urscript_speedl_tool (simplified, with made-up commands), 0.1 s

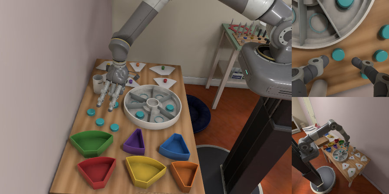R -80 727 853, -4 100 -4, -40 -5 -92, 49, tips 0 -37 176, 30 123 159, 0 35 178, -30 123 158. Camera 812, 6 65 76, 100 -9 0

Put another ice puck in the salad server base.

speedl(in_tool([-0.043, -0.009, 0.095, 0.05, 0.06, 0.11]), a=5)
rq_move(173)
set_thumb([0.000, 0.000, 0.000])
set_index([0.000, 0.000, 0.000])
set_middle([0.000, 0.000, 0.000])
set_ring([0.000, 0.000, 0.000])
